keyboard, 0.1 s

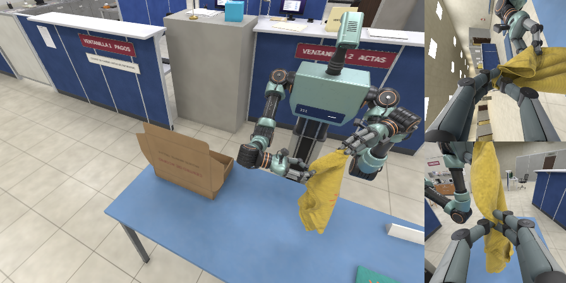R 344 625 517, 96 14 -25, -26 3 -97, 0, tips 0 -7 146, 12 3 147, -12 2 146. L 423 503 507, -90 21 -38, 20 98 8, 0, tips 0 6 146, 12 0 147, -12 -3 147. Base. Camera 1122, -1 67 74, 100 2 0

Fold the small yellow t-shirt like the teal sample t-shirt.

R> a1 r4 w1 e1 L> f2
